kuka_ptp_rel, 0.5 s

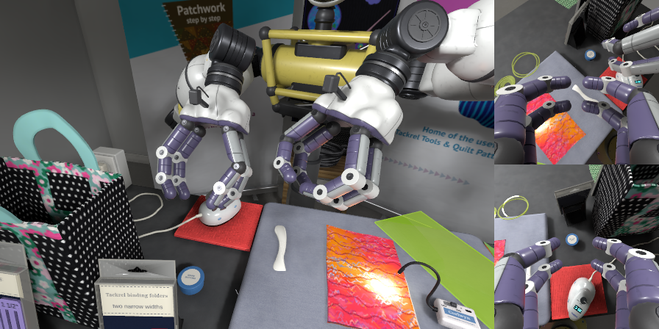R joints 68 3 -47 92 32 -106 132, 851 31 174, 57 13 -81, 23 -97 0, 72, tips 29 -49 235, 29 49 235, -29 48 235, -29 -48 235. L joints 114 50 -101 114 -96 62 -50, 774 234 213, 52 -27 -81, -46 -89 0, 22, tips 29 24 211, 29 -24 211, -29 -24 211, -29 24 211. Torso joints 573. Camera 1172 356 499, -74 -47 -49, -54 84 2

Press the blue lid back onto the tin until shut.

END
